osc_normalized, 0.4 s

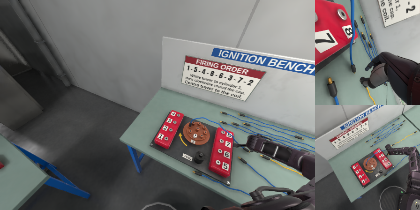R 311 -610 901, -28 -33 -90, 77 -64 -1, 11, tips 13 23 104, 13 57 105, 5 36 62, -8 34 55, -18 32 50. Base. Camera 128 -22 1567, 68 -15 -71, -22 -98 0

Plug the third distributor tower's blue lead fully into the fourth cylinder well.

[0.100, -0.061, -0.285, -0.024, 0.014, 0.008, 0.66, -0.003, 0.002, -0.002, -0.003, -0.011, -0.007, 0.005, 0.000, 0.003, 0.005, 0.000, 0.003, -0.001, 0.000, 0.008, 0.000, 0.000, 0.000]
